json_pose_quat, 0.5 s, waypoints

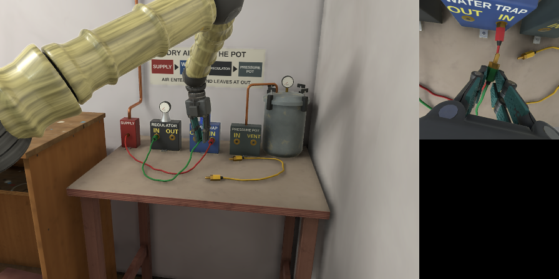R 858 -265 109, 7 -10 -99, 3 -99 11, 19. Base. Camera -255 -746 487, 88 36 -31, 38 -93 2
{"arm": {"position": [0.858, -0.265, 0.109], "rotation": [0.052, 0.998, 0.015, 0.037], "gripper": 0.019}, "base": [0.000, 0.000, 0.000]}

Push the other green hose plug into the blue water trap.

{"arm": {"position": [0.885, -0.210, 0.070], "rotation": [0.055, 0.991, 0.115, 0.044], "gripper": 0.000}}
